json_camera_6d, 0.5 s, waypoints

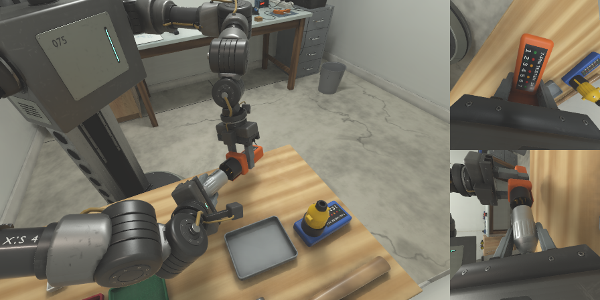R -41 91 532, 16 -26 95, 46 87 16, 44. L 52 35 629, 20 88 43, 75 14 -65, 46. Camera 554, -7 -71 -70
{"right": {"position": [-0.041, 0.091, 0.532], "rotation": [0.871, -0.415, -0.263, 0.464, 0.870, 0.164], "gripper": 0.044}, "left": {"position": [0.052, 0.035, 0.629], "rotation": [0.631, -0.454, 0.629, 0.748, 0.144, -0.648], "gripper": 0.046}}

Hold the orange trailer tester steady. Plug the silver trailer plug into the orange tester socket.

{"right": {"position": [-0.035, 0.087, 0.538], "rotation": [0.867, -0.421, -0.265, 0.471, 0.867, 0.163], "gripper": 0.034}, "left": {"position": [0.052, 0.035, 0.629], "rotation": [0.632, -0.453, 0.629, 0.748, 0.143, -0.648], "gripper": 0.035}}
